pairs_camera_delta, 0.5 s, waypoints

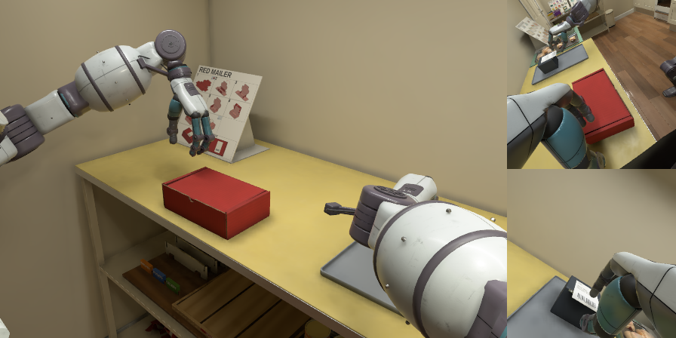R 325 105 840, 39 57 72, 54 -77 32, 21, tips 21 29 153, 22 87 155, 9 54 93. L -185 -69 1121, -20 90 40, -78 -39 48, 61, tips 22 -17 153, 29 -99 155, 6 -99 155. Base. Camera 1377, 0 -92 -40

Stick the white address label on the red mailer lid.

R: position x=+19 y=-1 z=+23 grip=-1 thumb thumb_x=+0 thumb_y=+0 thumb_z=+0 index index_x=+0 index_y=+0 index_z=+0 middle middle_x=+0 middle_y=+0 middle_z=+0 | L: position x=+0 y=+0 z=+0 grip=-1 thumb thumb_x=+0 thumb_y=+0 thumb_z=+0 index index_x=+0 index_y=+1 index_z=+0 middle middle_x=+0 middle_y=+0 middle_z=+0 | base forward=+0 left=+0 turn_left=+0.0
